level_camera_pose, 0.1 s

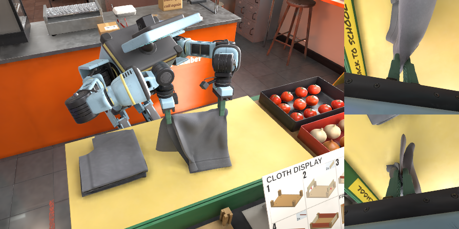R -35 678 787, 6 100 -7, -19 8 98, 7. L 186 684 836, 1 97 -25, -16 25 96, 8. Base. Camera 1702, -2 64 77, 100 3 0
R491670447506600493481508598007 L546671459501597475484525596008 B500500500

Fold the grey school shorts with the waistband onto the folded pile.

R493664446505599491488510599005 L548666455500595468490532594004
